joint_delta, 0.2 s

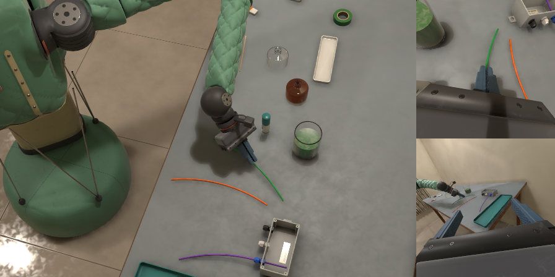R joints 49 12 -21 85 -78 74 -49, 885 27 969, -2 100 -7, 100 2 -2, 110. L joints 74 99 -83 131 -133 61 67, 600 607 817, 62 25 -74, 37 -93 0, 3. Torso joints 482. Camera 1348 278 2334, -49 13 -86, 36 93 -6

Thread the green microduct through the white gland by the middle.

L510499525503531523481497
